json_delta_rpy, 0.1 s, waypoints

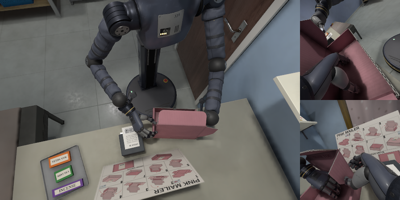R 483 -207 958, 40 77 -49, 92 -37 17, 35, tips 15 25 123, 21 74 125, 4 76 124, -12 77 121, -27 79 109. L 502 -47 836, 1 -2 -100, 36 93 -2, 90, tips 15 5 125, 20 -100 126, 4 -99 125, -13 -100 121, -28 -99 105. Base. Camera 634 -320 1739, -35 17 -92, 36 93 4

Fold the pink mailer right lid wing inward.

{"right": {"position": {"x": 11.9, "y": 16.9, "z": -5.0}, "rotation": {"roll": 0.6, "pitch": 2.1, "yaw": -0.8}, "grip": 0.42, "thumb": {"thumb_x": 0.9, "thumb_y": -2.7, "thumb_z": 1.0}, "index": {"index_x": 1.0, "index_y": 1.0, "index_z": 1.0}, "middle": {"middle_x": 0.0, "middle_y": 0.0, "middle_z": 1.0}, "ring": {"ring_x": 0.0, "ring_y": -6.4, "ring_z": 0.0}, "little": {"little_x": 0.0, "little_y": -6.5, "little_z": 0.0}}, "left": {"position": {"x": -1.3, "y": 3.7, "z": -20.5}, "rotation": {"roll": 0.5, "pitch": 1.0, "yaw": 0.0}, "thumb": {"thumb_x": 0.2, "thumb_y": -1.0, "thumb_z": 0.2}, "index": {"index_x": 0.7, "index_y": 0.9, "index_z": 0.0}, "middle": {"middle_x": -0.8, "middle_y": -3.8, "middle_z": 0.9}, "ring": {"ring_x": 0.1, "ring_y": -0.3, "ring_z": -0.2}, "little": {"little_x": -0.2, "little_y": 0.3, "little_z": -0.2}}}
